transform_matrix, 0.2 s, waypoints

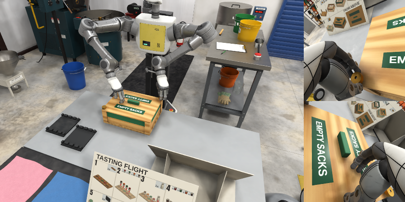R 731 -24 129, 1 0 -100, 65 76 1, 56, tips 13 15 134, 26 86 135, 7 87 135, -11 43 71. L 627 234 131, 1 1 -100, -81 -59 -1, 19, tips 16 -32 133, 26 -68 136, 7 -67 135, -11 -47 60. Base. Camera 1700 489 918, -77 -23 -60, -30 95 2
right matrix: -0.761 0.649 0.006 0.731 0.649 0.761 0.005 -0.024 -0.001 0.007 -1.000 0.129; gripper: 0.056; thumb: 0.013 0.015 0.134; index: 0.026 0.086 0.135; middle: 0.007 0.087 0.135; ring: -0.011 0.043 0.071
left matrix: 0.593 -0.805 0.006 0.627 -0.805 -0.593 0.007 0.234 -0.002 -0.009 -1.000 0.131; gripper: 0.019; thumb: 0.016 -0.032 0.133; index: 0.026 -0.068 0.136; middle: 0.007 -0.067 0.135; ring: -0.011 -0.047 0.060
base: 0.000 0.000 0.000

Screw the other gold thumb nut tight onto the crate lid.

right matrix: -0.759 0.651 0.010 0.732 0.651 0.759 0.010 -0.024 -0.001 0.014 -1.000 0.127; gripper: 0.054; thumb: 0.013 0.017 0.134; middle: 0.007 0.086 0.135
left matrix: 0.379 -0.925 0.003 0.627 -0.925 -0.379 -0.003 0.232 0.003 -0.002 -1.000 0.132; gripper: 0.005; thumb: 0.016 -0.049 0.128; index: 0.024 -0.056 0.132; middle: 0.007 -0.061 0.132
